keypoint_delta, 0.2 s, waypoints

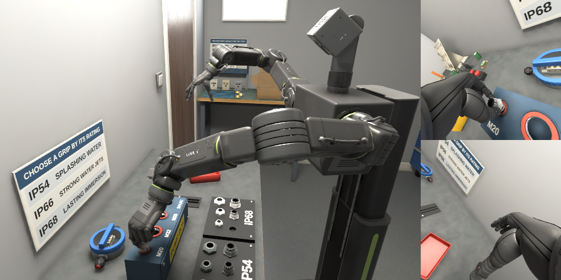R -41 275 1136, 0 100 0, -99 0 -10, 81, tips 13 -10 103, 18 89 104, 3 90 105, -11 90 102, -24 88 86. L -161 493 540, 0 100 0, 64 0 77, 6, tips 13 -27 104, 14 -54 105, 6 -38 53, -9 -35 47, -18 -35 43. Base. Camera 590, 0 38 93, 100 -1 0

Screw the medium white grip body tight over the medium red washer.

R500500500501500501501500501 L501506501498500493502500505t502489496i501510497m500500501r500500500l500500500 B500500500
